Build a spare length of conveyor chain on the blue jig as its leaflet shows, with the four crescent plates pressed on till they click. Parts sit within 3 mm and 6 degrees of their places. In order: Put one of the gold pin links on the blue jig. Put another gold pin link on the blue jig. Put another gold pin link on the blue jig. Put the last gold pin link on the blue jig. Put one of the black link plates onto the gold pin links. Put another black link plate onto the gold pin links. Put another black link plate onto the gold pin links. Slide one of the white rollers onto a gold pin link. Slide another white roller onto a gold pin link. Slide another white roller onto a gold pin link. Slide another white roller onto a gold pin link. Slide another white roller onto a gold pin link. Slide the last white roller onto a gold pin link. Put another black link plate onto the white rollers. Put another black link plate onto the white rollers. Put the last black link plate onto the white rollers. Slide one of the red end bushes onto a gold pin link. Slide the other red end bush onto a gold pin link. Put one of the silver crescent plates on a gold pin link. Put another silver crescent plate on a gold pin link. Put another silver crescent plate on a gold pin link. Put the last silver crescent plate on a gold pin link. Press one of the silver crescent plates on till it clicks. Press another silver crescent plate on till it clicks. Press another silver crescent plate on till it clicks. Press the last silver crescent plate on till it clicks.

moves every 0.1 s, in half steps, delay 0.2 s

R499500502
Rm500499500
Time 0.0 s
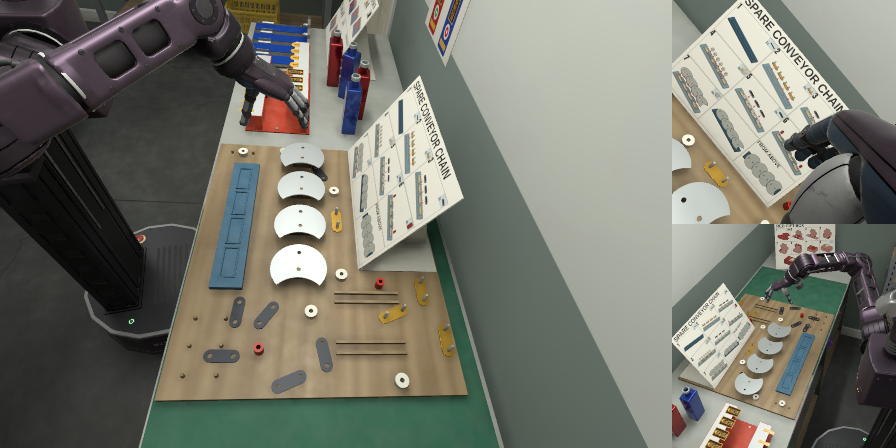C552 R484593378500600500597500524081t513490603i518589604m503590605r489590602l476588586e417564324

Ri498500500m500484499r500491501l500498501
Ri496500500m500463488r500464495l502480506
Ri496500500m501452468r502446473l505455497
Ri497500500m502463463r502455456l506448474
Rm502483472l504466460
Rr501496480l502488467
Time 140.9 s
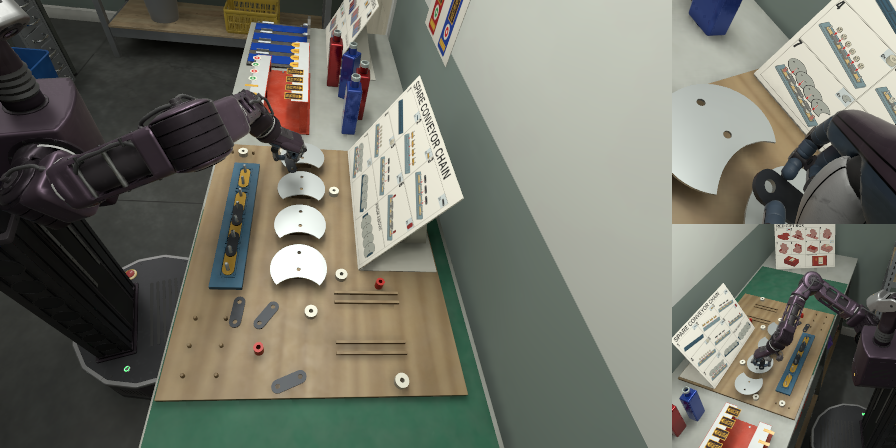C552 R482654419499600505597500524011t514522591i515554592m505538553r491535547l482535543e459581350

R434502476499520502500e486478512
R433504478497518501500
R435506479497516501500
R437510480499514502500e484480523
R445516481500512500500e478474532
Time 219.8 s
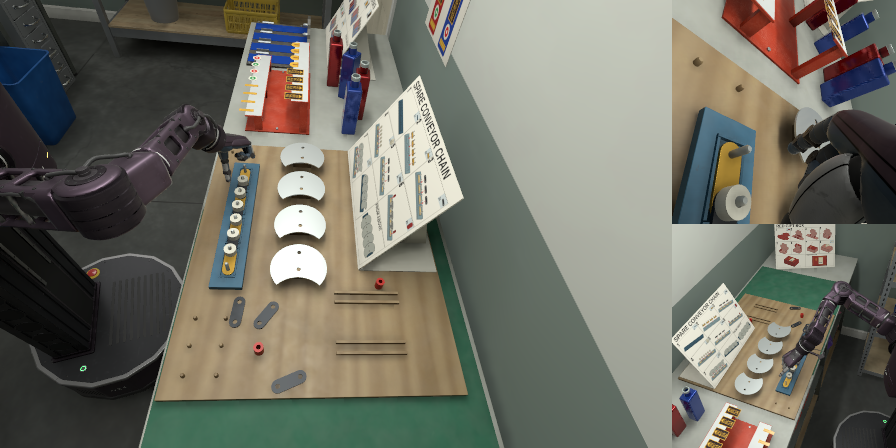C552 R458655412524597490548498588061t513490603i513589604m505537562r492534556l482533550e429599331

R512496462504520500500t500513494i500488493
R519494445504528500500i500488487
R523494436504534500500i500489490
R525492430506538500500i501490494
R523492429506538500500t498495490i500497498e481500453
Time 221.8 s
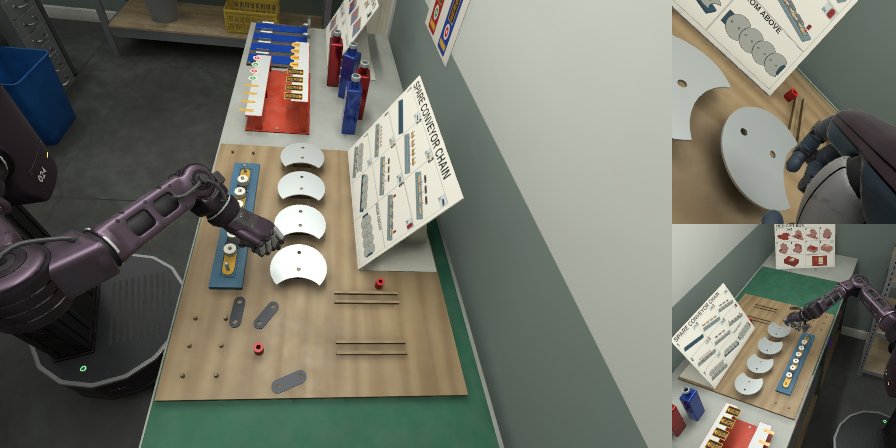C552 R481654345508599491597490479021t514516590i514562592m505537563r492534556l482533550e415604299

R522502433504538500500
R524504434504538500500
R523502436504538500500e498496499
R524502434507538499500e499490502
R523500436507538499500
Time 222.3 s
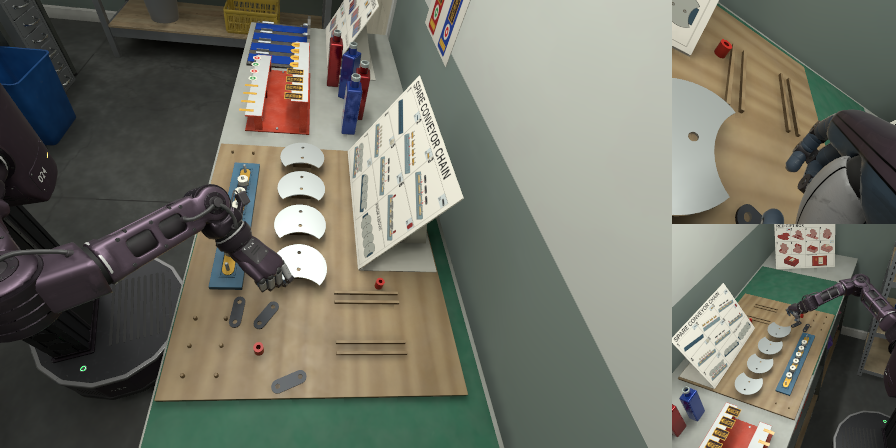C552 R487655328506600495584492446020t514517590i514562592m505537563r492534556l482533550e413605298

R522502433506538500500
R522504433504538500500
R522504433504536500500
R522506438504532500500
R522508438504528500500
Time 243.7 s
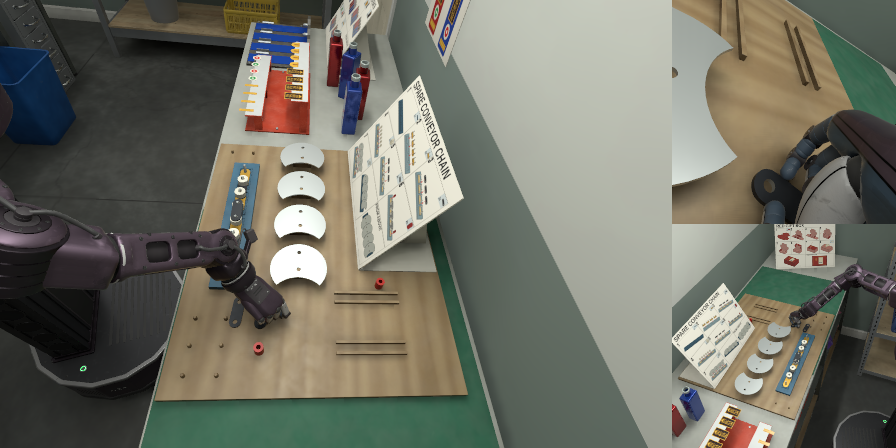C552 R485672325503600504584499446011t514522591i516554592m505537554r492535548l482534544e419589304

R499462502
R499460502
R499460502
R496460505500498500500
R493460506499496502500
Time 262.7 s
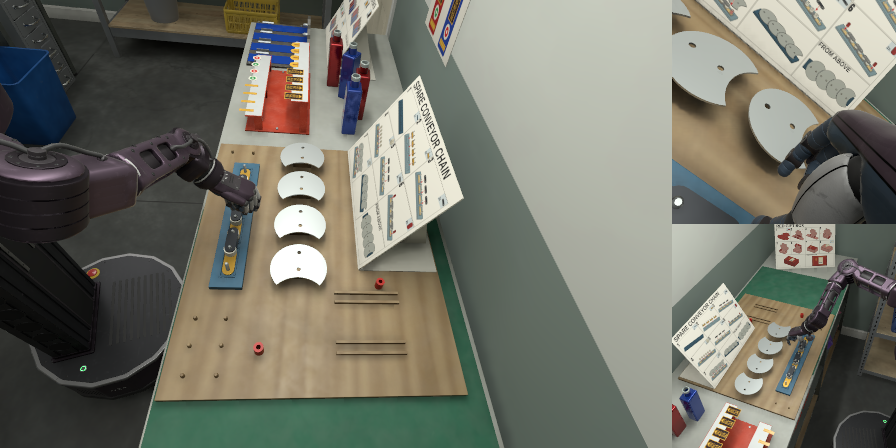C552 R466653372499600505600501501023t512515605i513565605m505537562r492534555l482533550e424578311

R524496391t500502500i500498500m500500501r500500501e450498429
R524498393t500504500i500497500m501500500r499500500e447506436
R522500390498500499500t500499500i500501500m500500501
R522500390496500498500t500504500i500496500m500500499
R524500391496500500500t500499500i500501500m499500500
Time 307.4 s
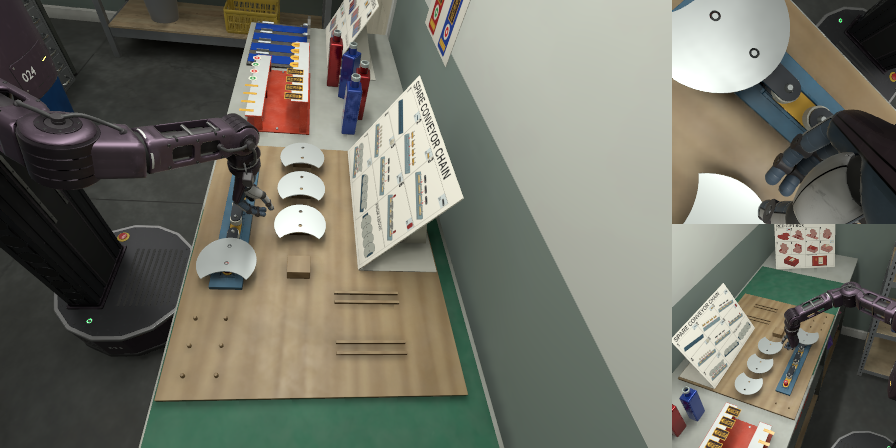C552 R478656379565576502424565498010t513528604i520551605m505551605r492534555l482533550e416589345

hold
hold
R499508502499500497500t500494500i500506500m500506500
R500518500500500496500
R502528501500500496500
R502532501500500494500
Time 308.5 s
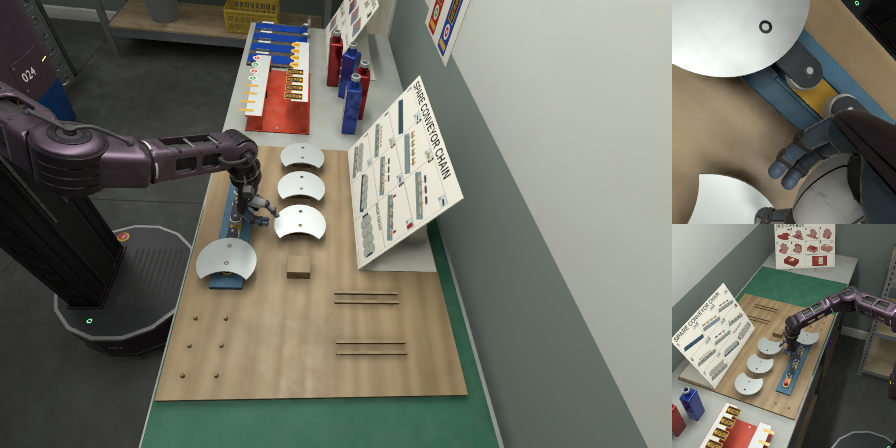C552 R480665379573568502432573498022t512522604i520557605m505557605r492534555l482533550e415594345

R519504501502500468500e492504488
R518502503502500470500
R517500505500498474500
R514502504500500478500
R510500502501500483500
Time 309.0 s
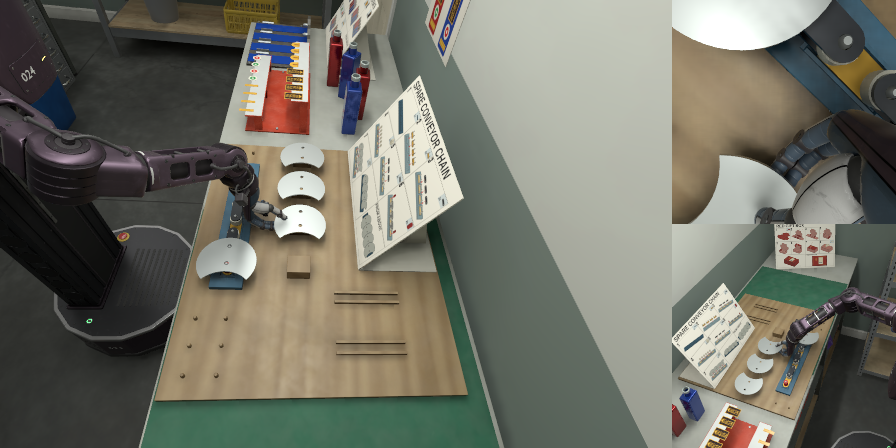C552 R486666379589546502454589498022t512522604i520557605m505557605r492534555l482533550e414596343

hold
R500498500
hold
hold
hold
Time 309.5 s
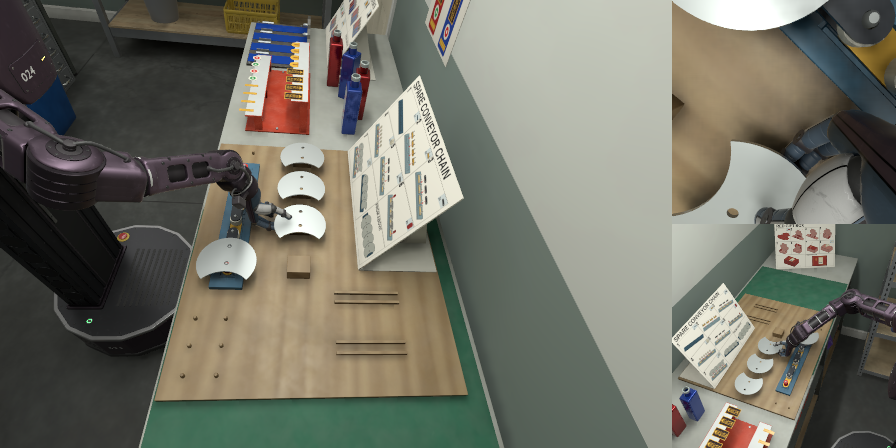C552 R488666379592539502461592499022t512522604i520557605m505557605r492534555l482533550e413598342

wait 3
R497498501
hold
hold
Rt500506500i500495500m500495500
hold
Ri500495500m500495500
Rt500505500i500495500m500495500
Rt500504500i500495500m500495500
Rt500504500i500495500m500495500
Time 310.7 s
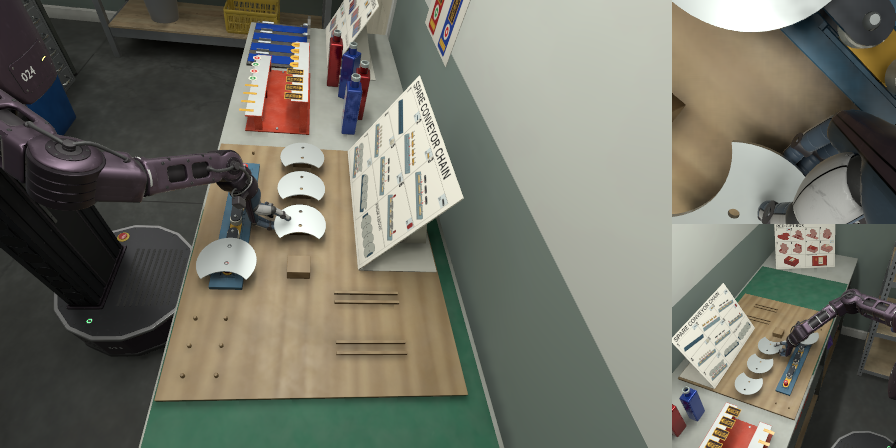C552 R488666379592539502461592499009t513529605i520550606m505550605r492534555l482533550e413598342

Rt500505500i500494500m500495500
Rt500505500i500494500m500495500
R497498503499500497500t500505500i500500499m500495500
R497496501499500491500t502518492i498491496m500493496r500500499l500500499
R497494501500500485500t505535478i496483490m499486490r500500497l501500498
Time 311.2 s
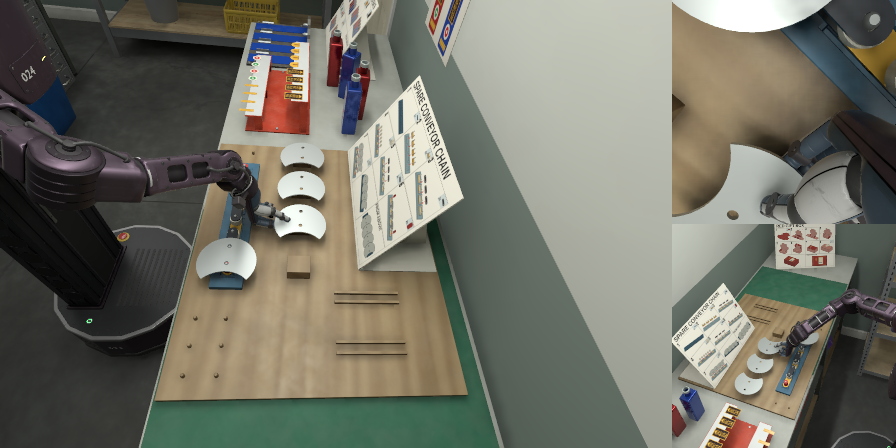C552 R487666379592538502462592498001t513532606i520546606m505545606r492534555l482533550e413598342

R497490501500500478500t508543465i494476486m498479483
R497484503503500473500t508540468m498478484l501500498
R497476503503500473500t508539470i494475486m498477484r500500498l501500498
R497468503501500477500r500500498
R497460503499500482500t507540469i494476486m498478485r500500498l500500498
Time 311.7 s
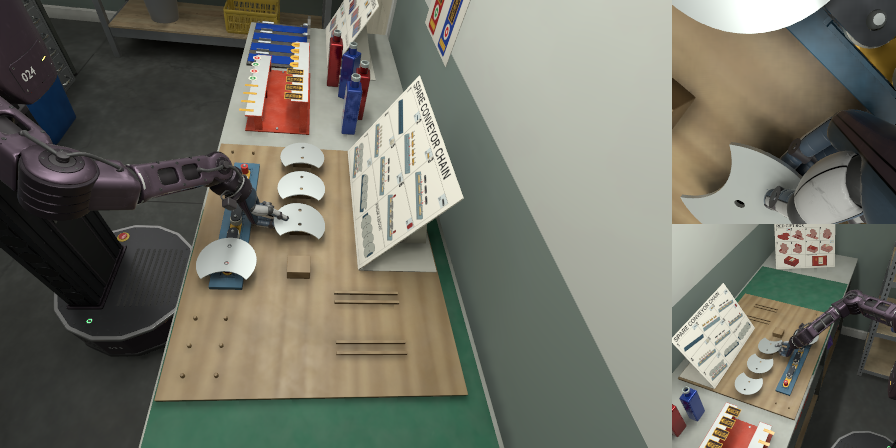C552 R488662379598519502481598500000t513535604i520544605m505545604r492534552l483533547e410601338

R497454501499500487500
R495452502501498487500t508541468r500500498l500500498
R487458499500498489500
R467468495498500490500
R448478489495500491500r500501498l500501499
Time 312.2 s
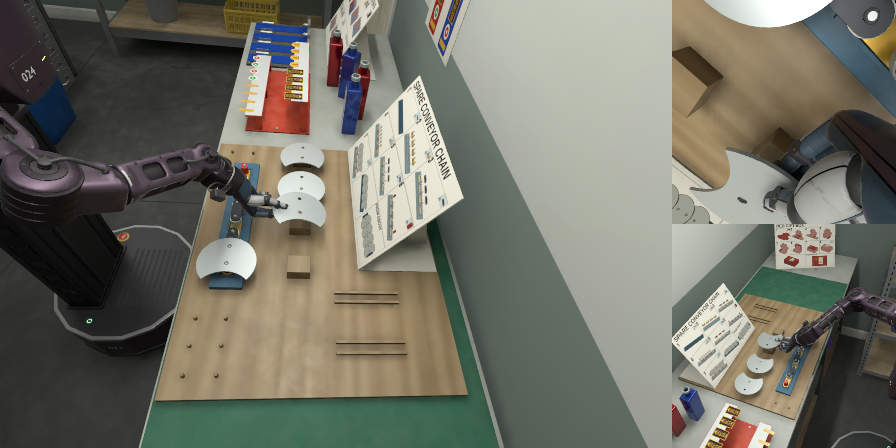C552 R486651379600508503492600499000t513535604i520544605m505544604r492534549l482533544e407598334

R430490486493500491500
R420498484492500492500
R416502484492500492500
R416504484492500494500
R424506485
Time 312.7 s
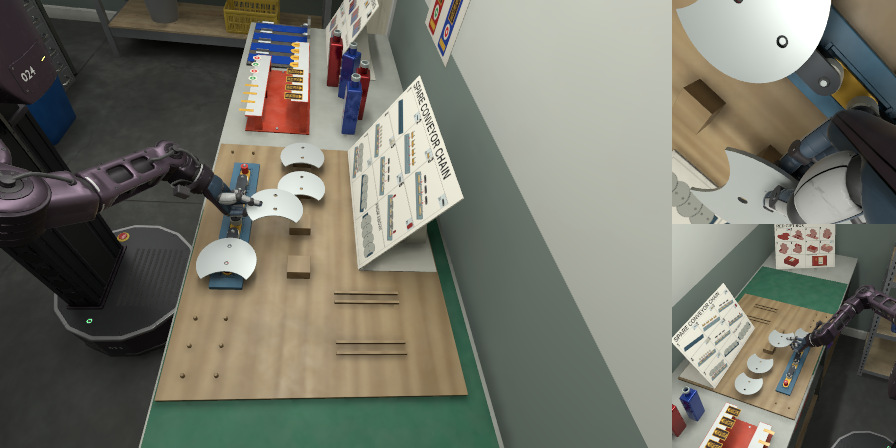C552 R467649375600502503498600493000t513535604i520544605m505544604r492534548l482534544e398599325

R430508486497500497500
R438512487
R447516491
R466522494e488506493
R481528499
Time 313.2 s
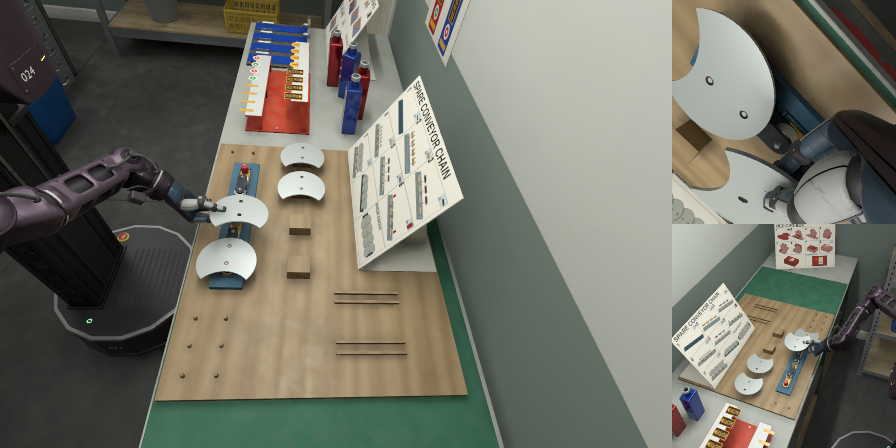C552 R452652371600501503499600491000t513535604i520544605m505544604r492534548l482534544e389602318

R491526501
R495522502
R497512503
R499504502
hold
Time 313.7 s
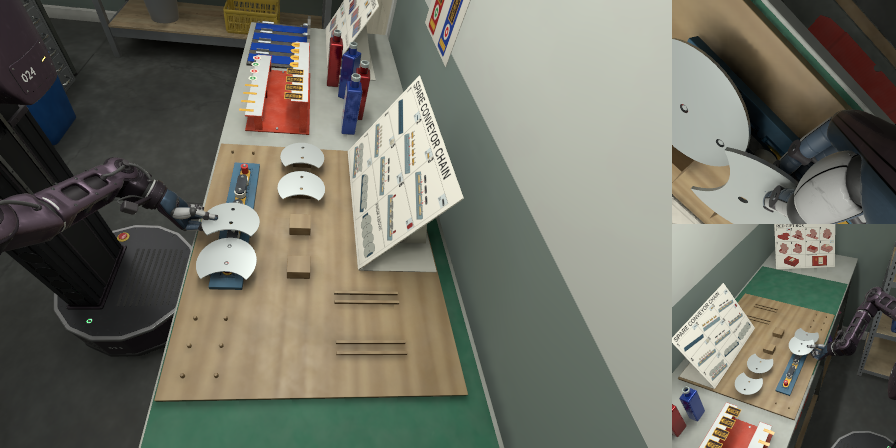C552 R449658371600501503499600491000t513535604i520544605m505544604r492534548l482534544e389604319

hold
R499502502506502500500
R499504502513506499500
R500506500516508498500
R497506501513508499500
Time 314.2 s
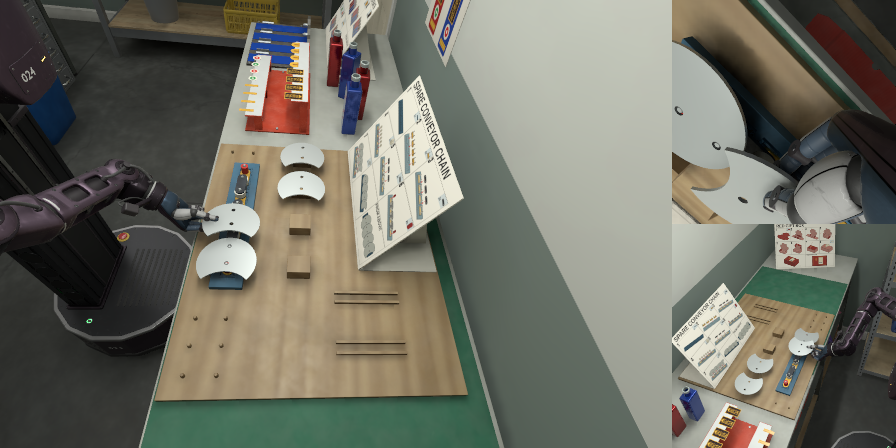C552 R449659371600501501499600496000t513535604i520544605m505544604r492534548l482534544e389604319

R499504502509506499500
hold
hold
hold
R497502501
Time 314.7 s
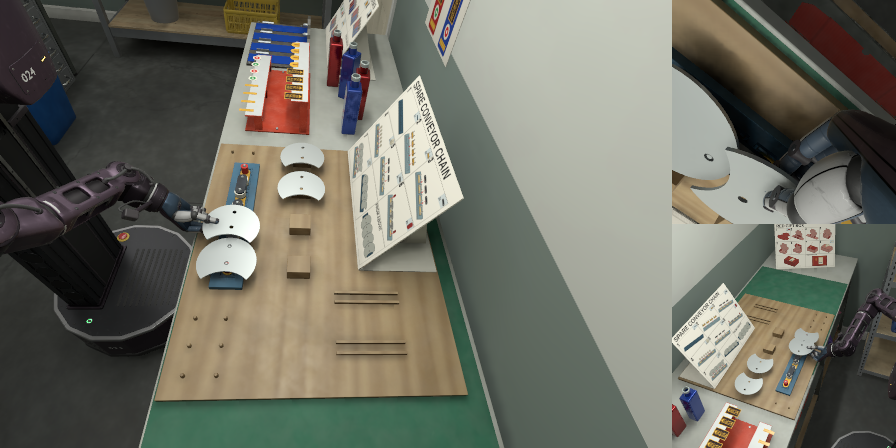C552 R449660371600501497499600503000t513535604i520544605m505544604r492534548l482534544e388605319

R497504501500498500500
R499508502
R499510502
R499510502
R499508502
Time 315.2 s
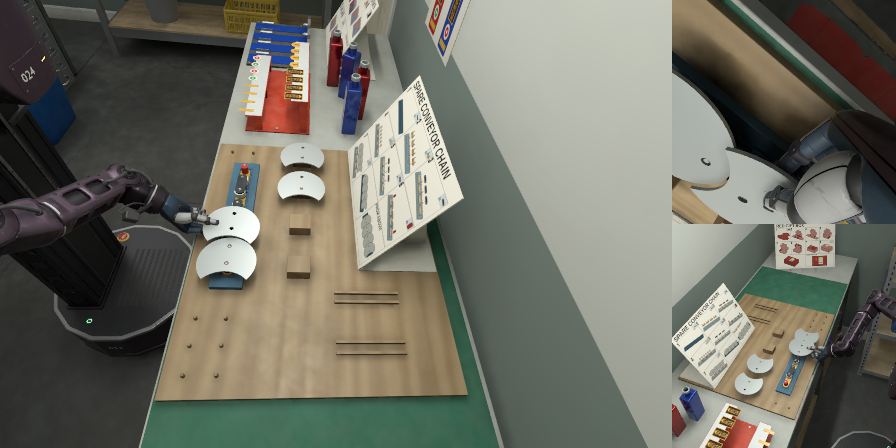C552 R449662371600501498499600503000t513535604i520544605m505544604r492534548l482534544e388606319

R499506502
R499504502
hold
Rm498479486r499501499l500501499
hold
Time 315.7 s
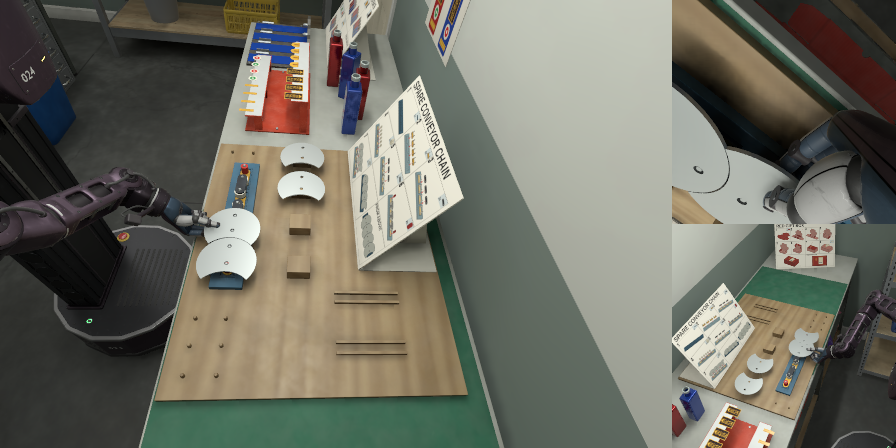C552 R449664371600501498499600503000t513535604i520544605m505544604r492535547l482534543e388607320

hold
R497500501t503524488i497488495m499489494
Rt501500500i500499500m500499500r501499501l500499501
Rt500498500i500502500m500502500
Rt500496500i501504500m500504500
Rt500495499i500506499m500506499r500500501l500500501
Rt500495500i500506500m500506500r500500502l500500503
Rt500497500i500503500m500503500r499500504
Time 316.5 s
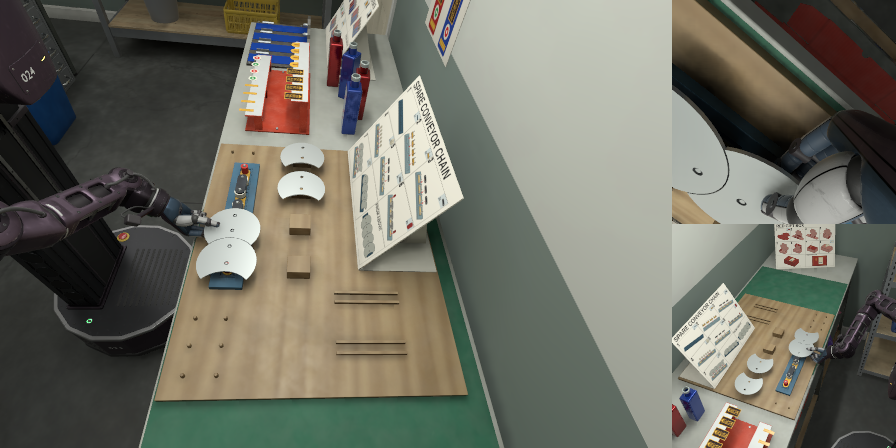C552 R449664370600501498499600503005t512531604i519548605m505548605r492534548l481534544e388607320

Rm500500501l501498503
R497498501498498504500r500500502l501499504
R493496501499498508500r500500502
R484496502499500513500
R475496503500500515500r500500502
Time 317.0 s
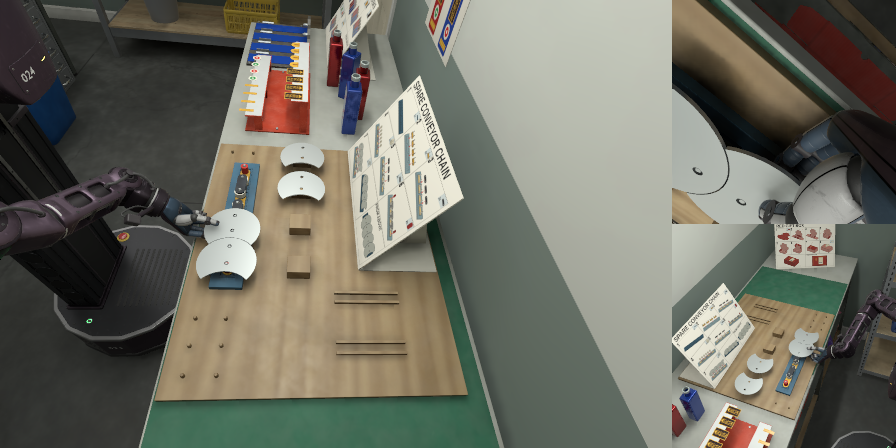C552 R448664370600503499497600502010t512528604i519551605m505551605r492534552l482533549e388606319

R469494502500500511500r500500502
R463494500500500506500
R465488500500500506500
R470478500500500511500r500500501
R482466501499500519500
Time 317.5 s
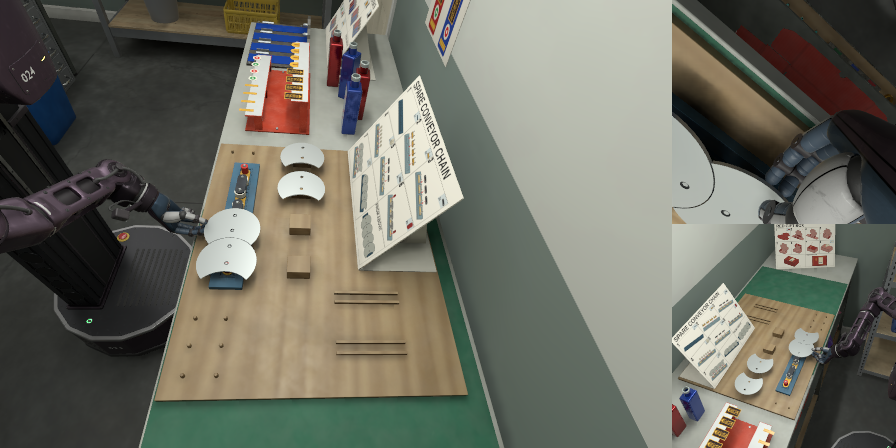C552 R441662370599513499487599502010t512528604i519551605m505551605r492534555l482533550e385604317

R493454501499502528500
R506444502499502532500
R516442503499500534500
R520446504498500530500
R517452505499500523500
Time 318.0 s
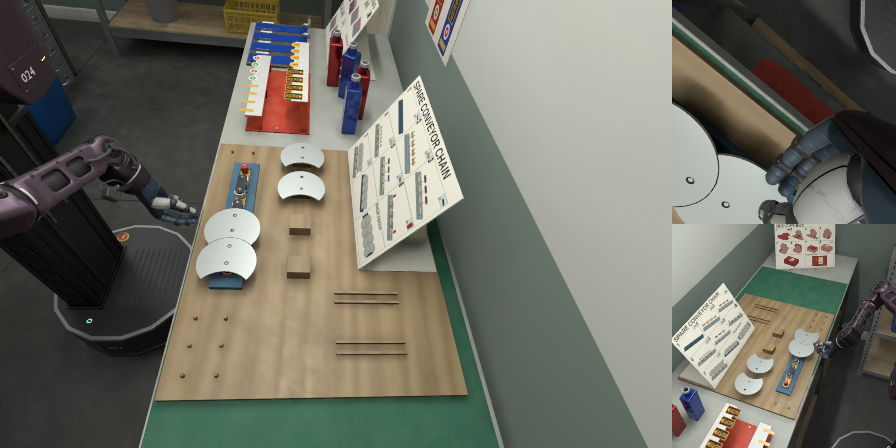C552 R439651370593536498464593502010t512528604i519551605m505550605r492534556l482533550e387594315

R511466505498500514500
R506482502
hold
hold
hold
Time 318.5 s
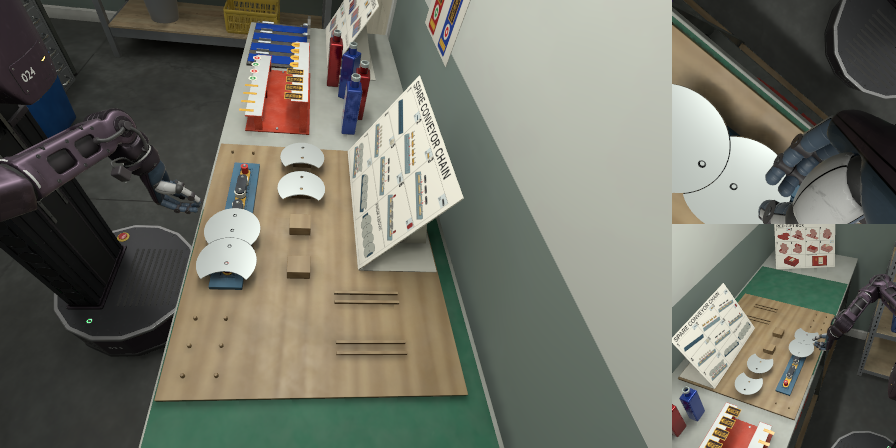C552 R442645370589546498454589501010t512528604i519551605m505550605r492534556l482533550e390589315

hold
hold
R501500503
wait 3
B500504500
B500514499
R498500504500500500500 B500529499
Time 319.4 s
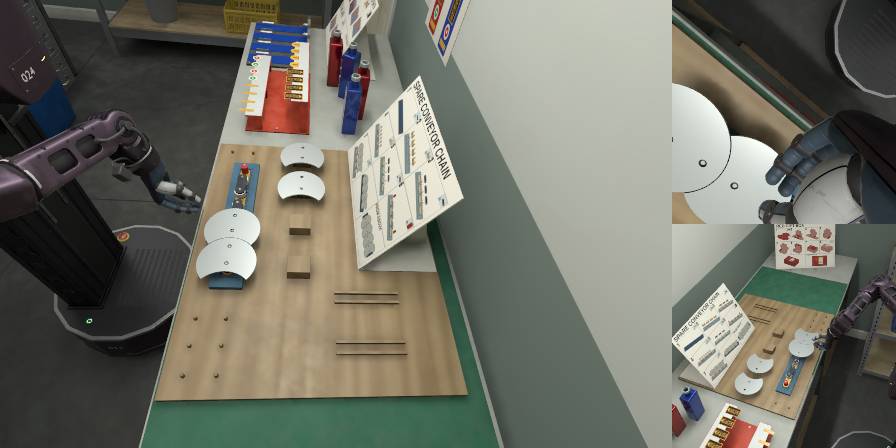C552 R442645371589546498454589501010t512528604i519551605m505550605r492534556l482533550e390589316

R498498510 B500544499
B500555498
B500560498
B500559498
B500553498
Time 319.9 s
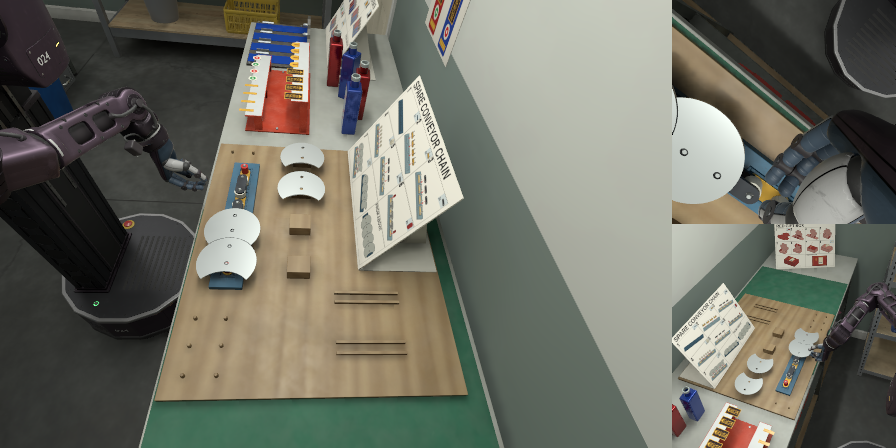C552 R441645394589546497454589501010t512528604i519551605m505550605r492534556l482533550e389589339

B500542498
B500529499
B500514500
hold
hold
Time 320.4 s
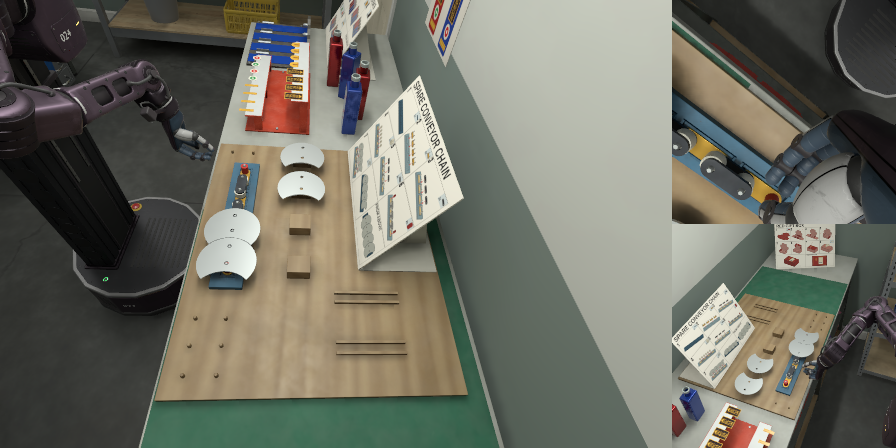C552 R440645413589546497454589501010t512528604i519551605m505550605r492534556l482533550e387589358

hold
hold
hold
R523498501500498506500
R549498497500498515500
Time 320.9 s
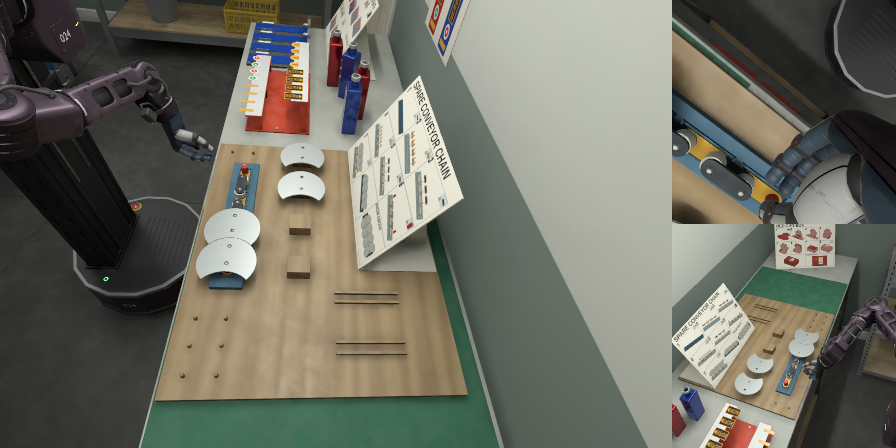C552 R440645412588546497454589501010t512528604i519551605m505550605r492534556l482533550e387589357

R575500497500498522500
R591506499499496528500
R600516501500494530500e563488552
R598524500500494530500e570486566
R588528496498496525500e561498567
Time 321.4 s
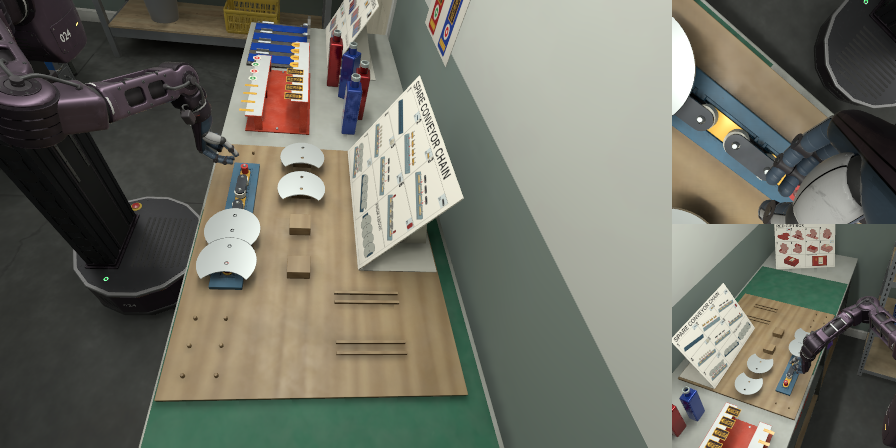C552 R459647411577563500437577500010t512528604i519551605m505550605r492534556l482533550e398587366

R575530497499498519500e553504566
R553528498499498513500e541504556
R536520498499498508500e528504542
R516512498
hold
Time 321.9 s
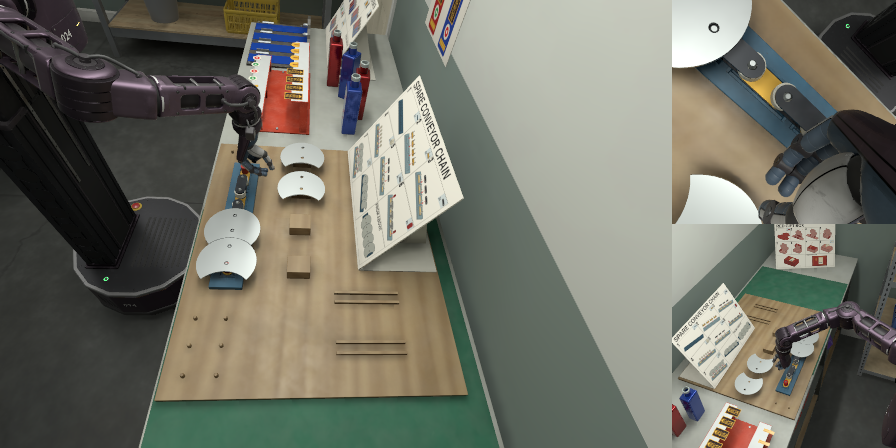C552 R476655410566575502425566498010t512528604i519551605m505550605r492534556l482533550e411586381

R497500501
hold
Rt500494500i501506500m500506500
R499506502501500498500
R501516503500500496500
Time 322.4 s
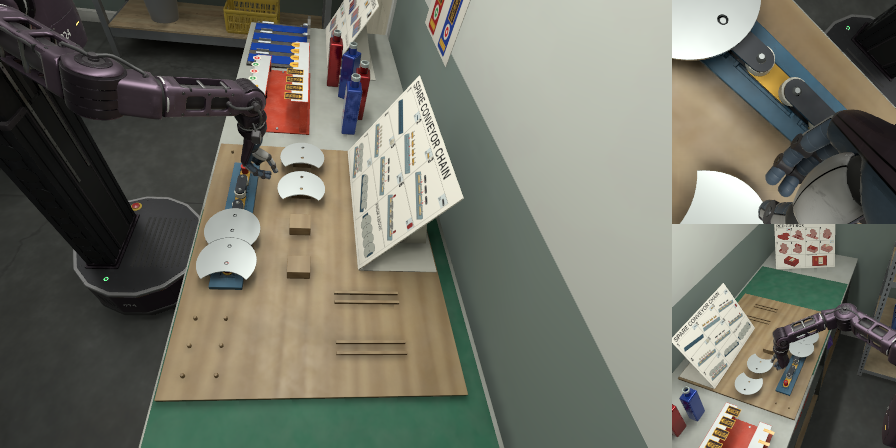C552 R477656410566576502425566497015t512525604i520553605m505553605r492534556l482533550e412587382

R502528501500500494500i500502500
R502534501501500492500
R503534503499500491500
R506530502499500487500
R510522502500500480500
